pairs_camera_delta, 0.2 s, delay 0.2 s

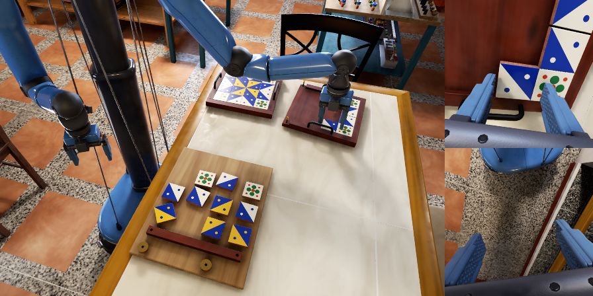R -421 32 1006, -1 67 74, 98 -15 14, 94. L 375 -92 1063, 10 70 71, 91 23 -35, 61. Base. Camera 1793, 1 -67 -74

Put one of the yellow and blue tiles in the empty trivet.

R: position x=+0 y=+0 z=+0 | L: position x=-40 y=+0 z=-57 rotation rx=+0.0 ry=-0.4 rz=+0.3 | base forward=+0 left=+0 turn_left=+0.0
